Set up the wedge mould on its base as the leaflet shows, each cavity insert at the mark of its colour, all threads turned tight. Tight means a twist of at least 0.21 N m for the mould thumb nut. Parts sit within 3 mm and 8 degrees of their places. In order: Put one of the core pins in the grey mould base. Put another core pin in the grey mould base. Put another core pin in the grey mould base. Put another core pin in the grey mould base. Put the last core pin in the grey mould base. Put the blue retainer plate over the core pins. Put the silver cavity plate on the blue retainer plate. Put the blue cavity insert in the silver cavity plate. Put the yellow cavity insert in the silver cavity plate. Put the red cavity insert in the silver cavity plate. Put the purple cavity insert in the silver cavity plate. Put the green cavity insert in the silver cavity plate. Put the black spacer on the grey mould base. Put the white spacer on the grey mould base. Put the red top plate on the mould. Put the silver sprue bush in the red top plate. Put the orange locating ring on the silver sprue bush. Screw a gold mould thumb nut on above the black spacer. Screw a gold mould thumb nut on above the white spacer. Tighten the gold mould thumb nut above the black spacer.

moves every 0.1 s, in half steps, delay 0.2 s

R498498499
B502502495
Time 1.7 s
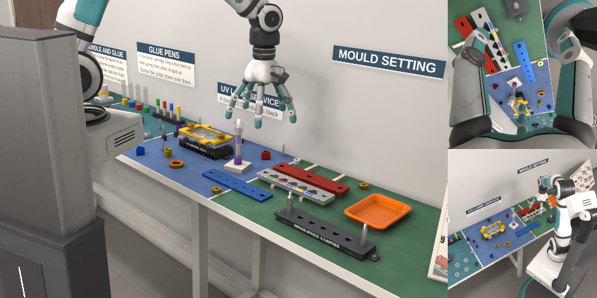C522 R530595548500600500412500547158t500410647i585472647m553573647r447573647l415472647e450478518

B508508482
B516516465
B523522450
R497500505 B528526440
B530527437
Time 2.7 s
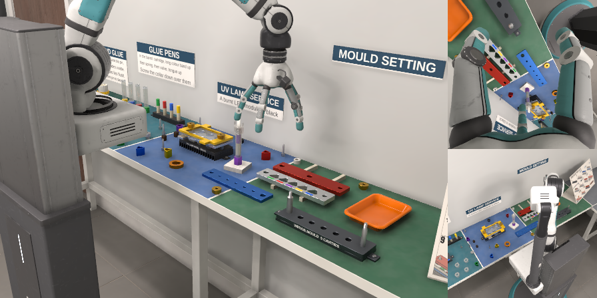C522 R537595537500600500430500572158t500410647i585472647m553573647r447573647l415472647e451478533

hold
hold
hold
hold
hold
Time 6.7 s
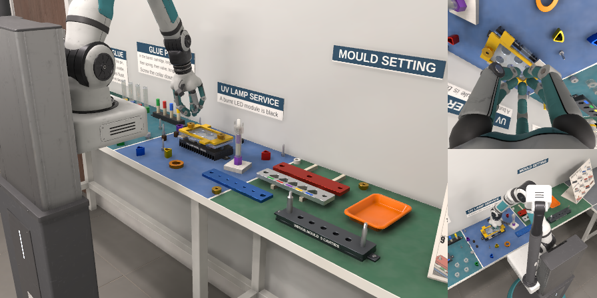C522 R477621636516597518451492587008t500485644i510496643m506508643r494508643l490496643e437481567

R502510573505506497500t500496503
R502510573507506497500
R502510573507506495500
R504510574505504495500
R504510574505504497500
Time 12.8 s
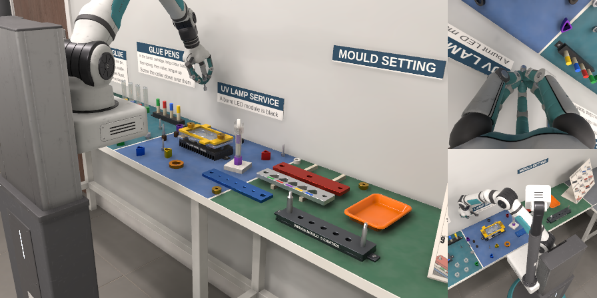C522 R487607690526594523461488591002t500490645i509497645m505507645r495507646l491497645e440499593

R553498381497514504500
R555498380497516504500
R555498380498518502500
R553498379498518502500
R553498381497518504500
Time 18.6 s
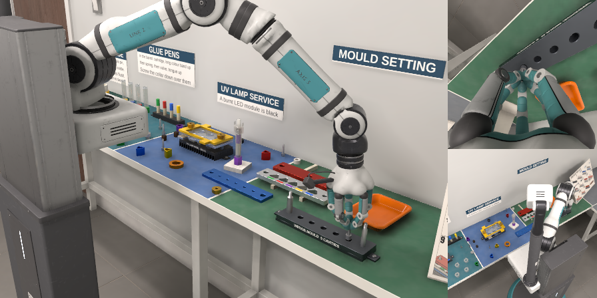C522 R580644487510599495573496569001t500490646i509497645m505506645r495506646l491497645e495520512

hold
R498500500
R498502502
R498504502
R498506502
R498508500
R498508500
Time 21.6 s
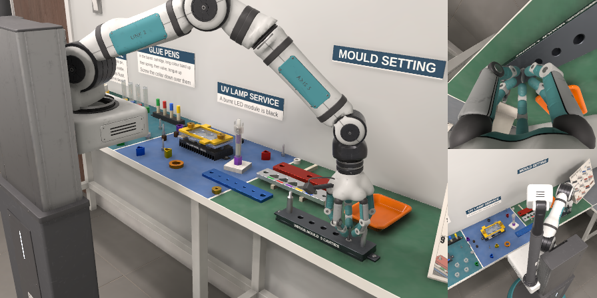C522 R580648487510599495573496569024t500480646i519494646m512516646r488516646l482494646e497523511

R498470502l498500500
R493450505
R485438514
R464440534l500500501
R441454561
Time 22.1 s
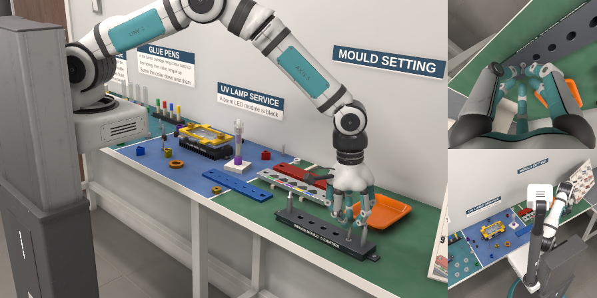C522 R579638488510599495573496569024t500480646i519494647m512516646r488516646l480493646e493516513

R423470582l501500500
R413486591
R411496594502500502500
R411498594
R411498594502500502500
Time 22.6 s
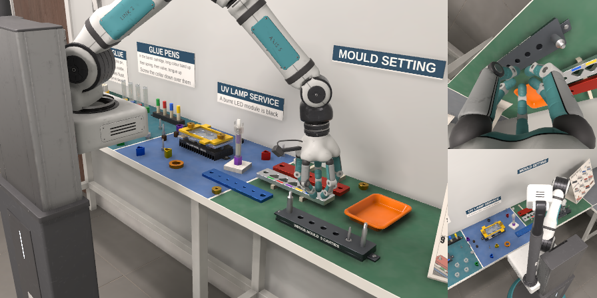C522 R559632510510599495573496569024t500480646i519494647m512516646r488516646l481493647e481498524

R409498594
R409498594501500504500
R411498594
R413498595
R411498594502498502500
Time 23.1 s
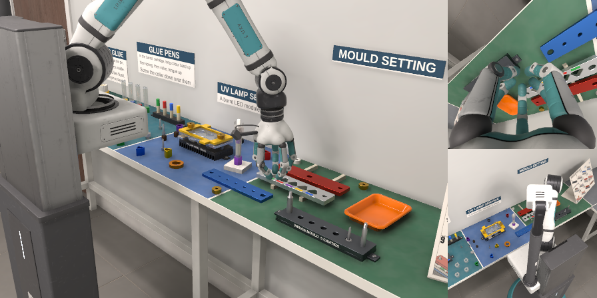C522 R537632534508600495573497568024t500480646i519494647m512516646r488516646l481493646e472489533

R411498594
R411500592504500503500
R413500595
R416498597504500503500
R420498600
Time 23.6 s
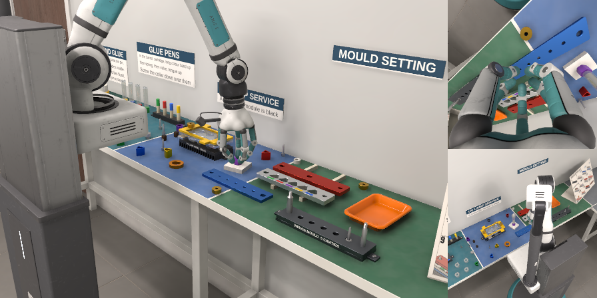C522 R512632560507600496573498569024t500480646i519494647m512516646r488516646l481493646e460482545

R423500602501500504500
R429500607
R434498612504500503500
R440498613504500503500
R443498616503500505500
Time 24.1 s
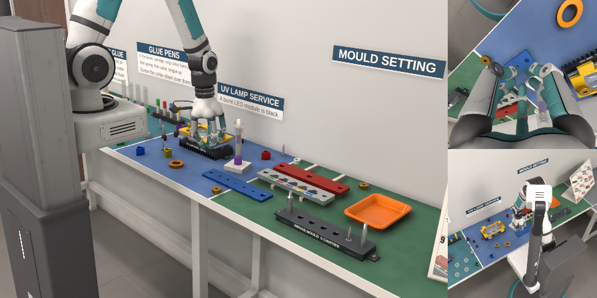C522 R491632588506600496573498569024t500480646i519494647m512516646r488516646l481493646e450480557

R445500618
R445500618
R445498616504500503500
R447498617
R447498617503500505500
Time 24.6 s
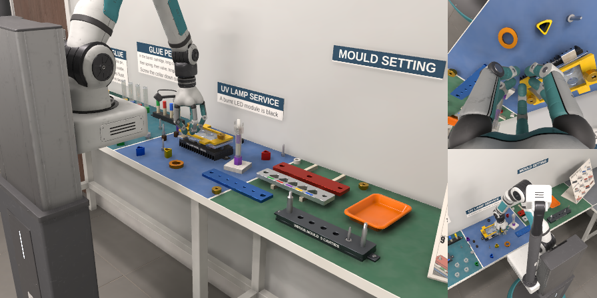C522 R473632624504600498573499569024t500480646i519494647m512516646r488516646l481493646e442485574

R447498619
R445498616
R445498616
R446498614504498503500
R446498614
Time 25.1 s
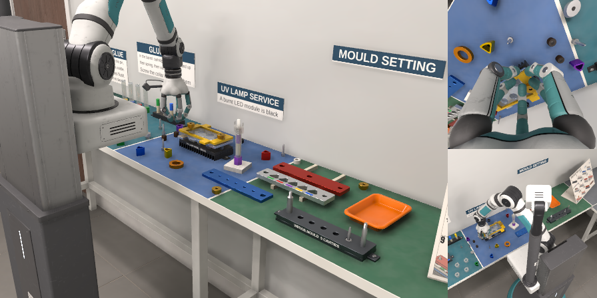C522 R460632653502600498573500569024t500480646i519494647m512516646r488516646l481493646e438492587

R446498614502500502500
R446502614
R449512605
R456524590
R471536562504500503500
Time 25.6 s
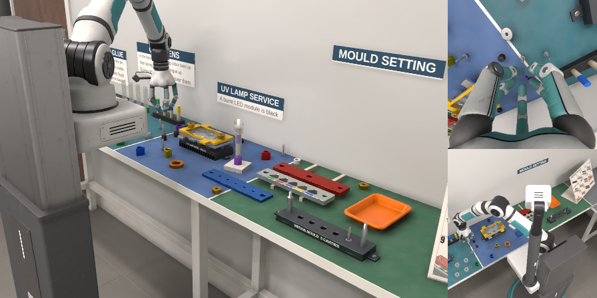C522 R443633688501600498572500569024t500480646i519494647m512516646r488516646l481493646e430512606

R487546528
R497536508
R498514500
hold
hold
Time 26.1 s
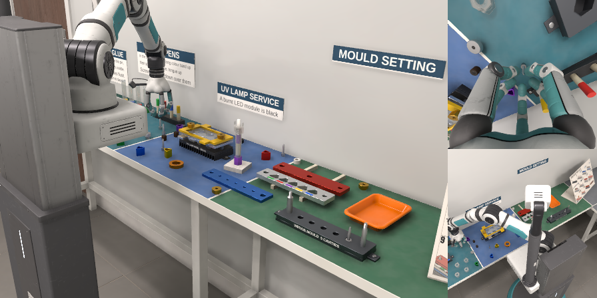C522 R439642698500600499572501569024t500480646i519494647m512516646r488516646l481493646e429523613

hold
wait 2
R503498494
hold
hold
R500500498m500501500
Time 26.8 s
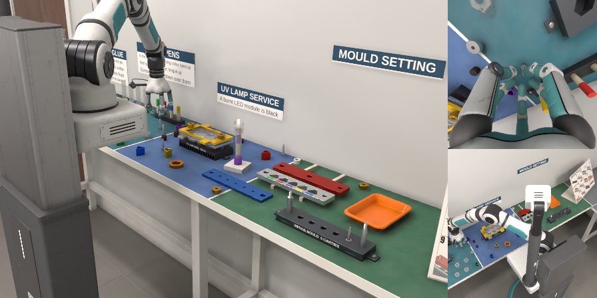C522 R439642697500600500572500569024t500480646i519494647m512516646r488516646l481493646e429523613

R504518499t500503500i497501500m498498500r502498500l503501500
R506534501500500498500t500503499i496501498m498497498r502497498l504502498
R506534501t500501500i499500500m500500501r501500500l501501500
R502522498i499500500m500501500r501500500l500501500
R501508496t500504499i495502498m497496498r503496498l505502498
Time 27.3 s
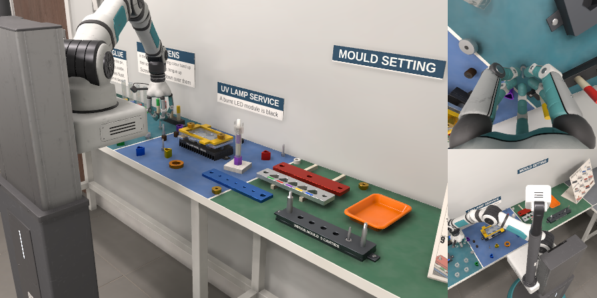C522 R440648698501600500572500569020t500482646i516495646m511515645r490514645l483495646e429527615

Rt500500501i500500501m500500501r500500501l500500501
R498498498t500501499i498501499m499498499r501498499l502500499
Rt500505498i493502497m496494497r504495497l507502497
Rt500500501i501499501m500500501r499501501l499499501
Rr498502502
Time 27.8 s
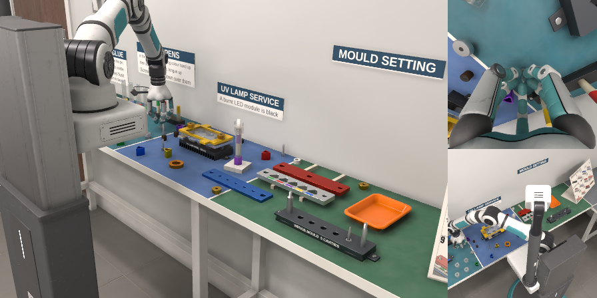C522 R440650698501600500572500569017t500483646i515495646m510514646r491513645l485495645e429528615

Rt500499501i501500502m501502502r499501502l498499502
Rt500505500i497501501m498497501r502497501l503501501
Ri495502500m497496500
Rt500505500m497496500r503496500l505502500
Rt500502499i496501498m498497498r502497498l504501498
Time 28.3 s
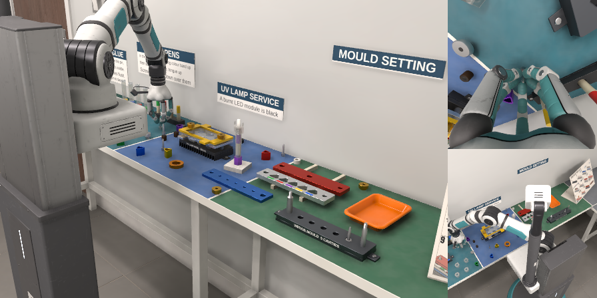C522 R440650698501600500572500569011t500488647i512496647m508511647r492511647l487496647e429528615

Rt500504498i494502497m496495497r503495497l506502497
Rt500501499i498500499m499498499r501498499l503501499
Rt500504498i494502497m496495497r504495497l507502497
R500488498t500508496i489503494m493491494r507491494l511504494
R500470498t500510494i485505491m491488491r509488491l514505491
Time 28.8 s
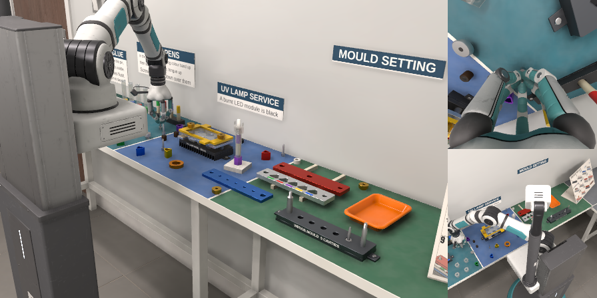C522 R440650698501600500572500569005t500490646i510497646m506508646r494508646l490497646e429528615

R501446496i486505491l513504491
R501424496t500508495i488504492m493490492r507490492l512504492
R504416489m493491493r507490493
R510424475
R523440447t500508496l512503493
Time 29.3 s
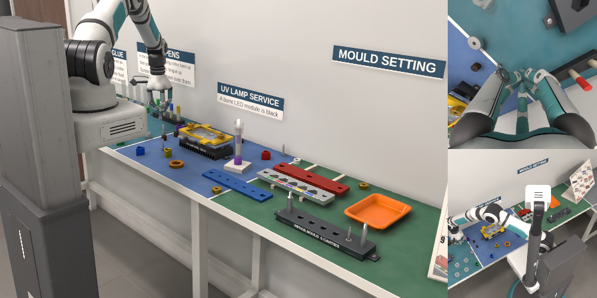C522 R441635697501600500572499569002t500491645i508497646m505507645r495508645l491497646e429518610

R537458415
R547474392
R551488383
R553496381t500507496i490504494m494492495r506491494l510503494
R553498381t500506496i491503494m495493495r505492494
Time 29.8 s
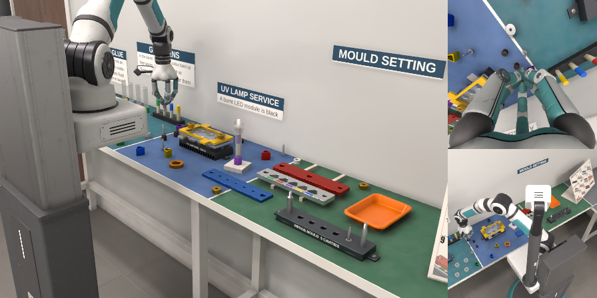C522 R450625677501600501572499569002t500491646i508497646m505507645r495508645l491497646e432503599

R553498381t500505497i492503495r505493495l509503495
R553498381m495493495l508502495
R553498381
R553498381l509503494
R553498381
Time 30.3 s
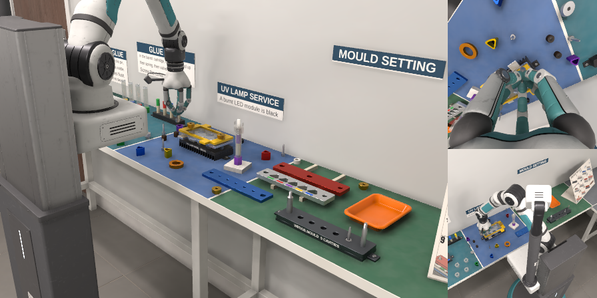C522 R466625642500600501572499569002t500491646i509497646m505507646r495508645l491497646e439487579

R553498381
R553498381
R553498381t500506496i491503494r506492494
R555498382
R557498382
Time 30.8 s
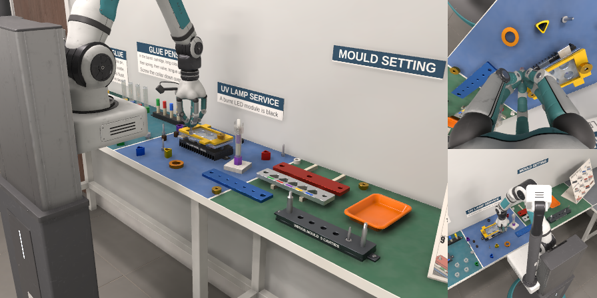C522 R481625609500600501572499569002t500491646i509497646m505507646r495508645l491497646e443480562

R560498385498500500500t500508496i489504493m494491493r506491493l511503493
R566498388t500509495i487505492m493490492r507489492l513504492
R574498391m492490492
R577500394
R580500398m493490493r507490493
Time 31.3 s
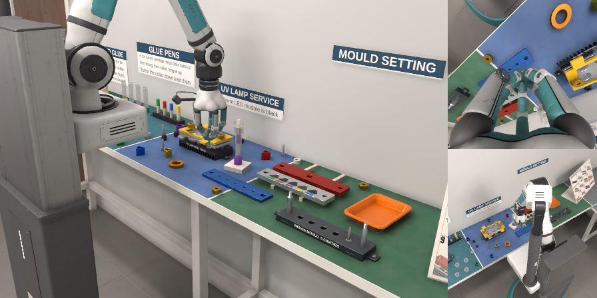C522 R496625581500600501572500569002t500491646i508497645m505507645r495507645l491497646e447478552

R586498401
R590498402t500508495i488504492m493491493l512503492
R590498404
R590498404t500507496i489504493m494491493r507491493l511503493
R590498404
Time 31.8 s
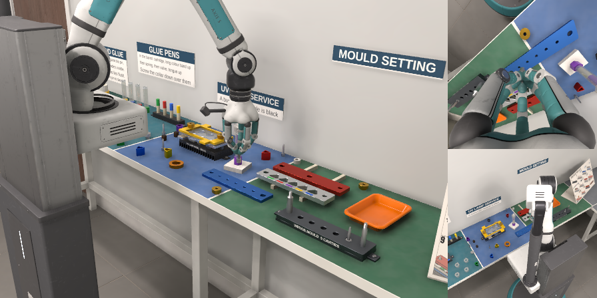C522 R521625551500600501572500569002t500491645i508497646m505507645r495507645l491497645e460482540

R590500404
R590500404
R589498406
R587498405
R585498405
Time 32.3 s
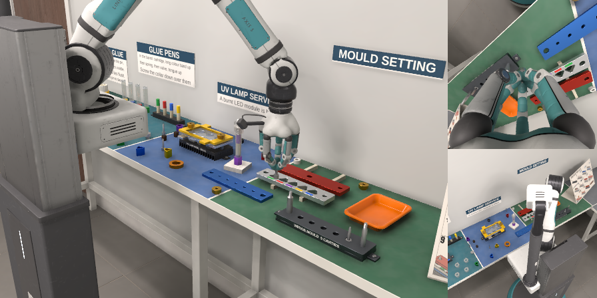C522 R543625527500600501572500569002t500491646i508497646m505507645r495508645l491497645e471488531

R585498405
R583506409
R578520414
R563536432
R538552458t500508495i488504492m493491493r507490493l512503493
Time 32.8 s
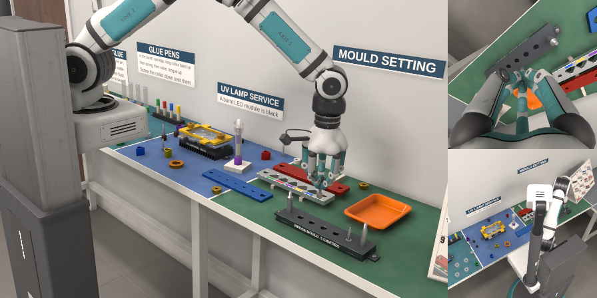C522 R567627502499600500572500569002t500491646i508497646m506507645r495508645l491497645e485502520

R516562480
R503562494
R498544502
R498520502
hold
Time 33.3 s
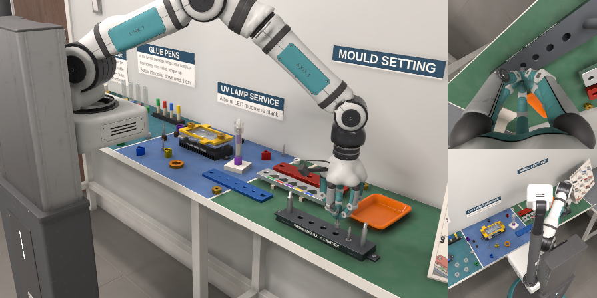C522 R575642493500600500572500569002t500491645i508497645m505507645r495508645l491497646e495518513

hold
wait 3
R495496503
hold
R496498501
hold
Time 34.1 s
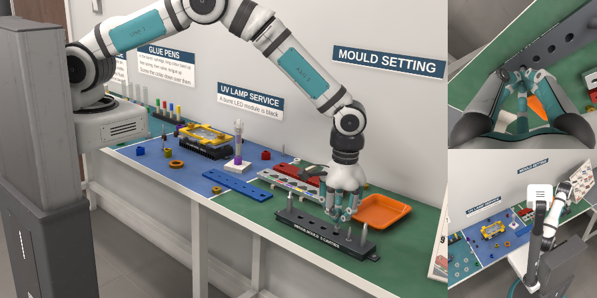C522 R575643493500600500572500569002t500491645i508497645m505507645r495508645l491497646e495519513

hold
hold
R498502502m493490493r508489492l513504492
R498506502
R498508500
R496508499
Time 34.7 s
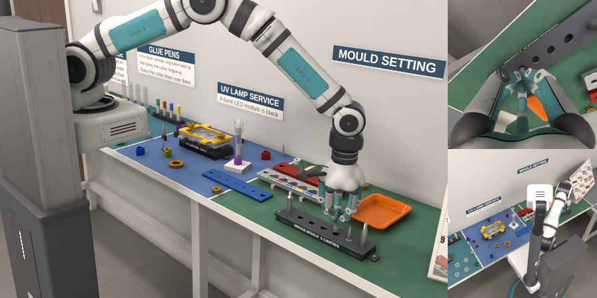C522 R574644494500600500572500569002t500491645i508497646m505507645r495507645l491497646e496520514

R496508499
R498508500
R498506500
R498506502
R496508501
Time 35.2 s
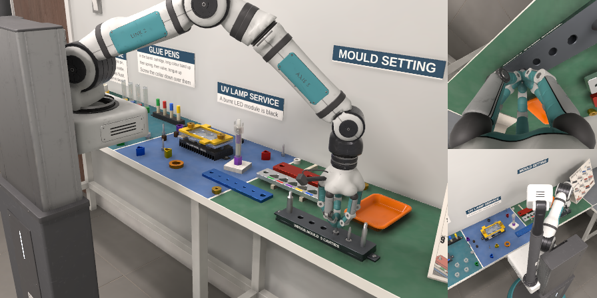C522 R574647493500600500572500569002t500491645i508497646m505507645r495507645l491497646e496522513

R498508500
R498504500
R496498499
hold
hold
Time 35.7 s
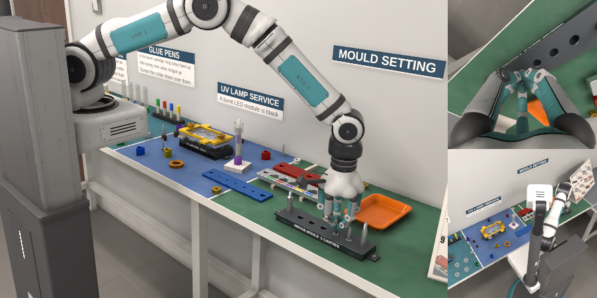C522 R574648494500600500572500569002t500491645i508497645m506507645r495507645l492497646e497522513

R498498502
hold
hold
Rt500505497i492503495m496494496r504493495l507502495
Rt500501499i499501499m499499499r501499499l501500499
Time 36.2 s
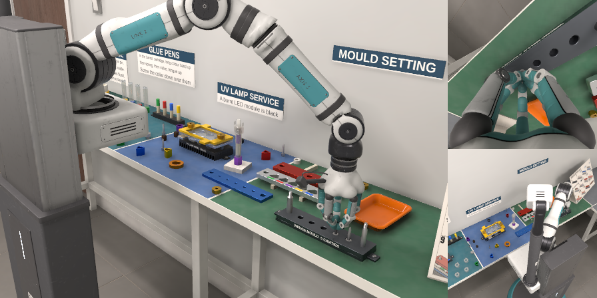C522 R574648494500600500572500569004t500490646i509497646m506508646r494508646l491497646e497522513

Rt500499500i501500500m500501500r500501500l499500500
Rm500501500r500501500
Rt500499500i501500500m501501500r500501500
Rr499501500l499500500
Rt500496500i504499500m503503500r497503500l496499500
Rt500493500i508497500m504506500r495506500l491497500
Rt500493500l492497500
Rt500495501i505498501m503504501r497504501l495498501
hold
Rm501502501
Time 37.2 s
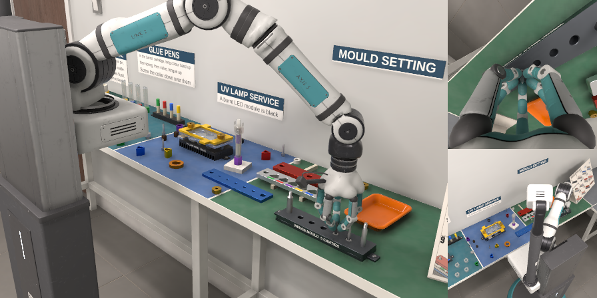C522 R574648494500600500572500569019t500482646i517494646m510514646r490514646l483494646e497522513

R498490500
R498474500
R493456503
R486440510
R473436526
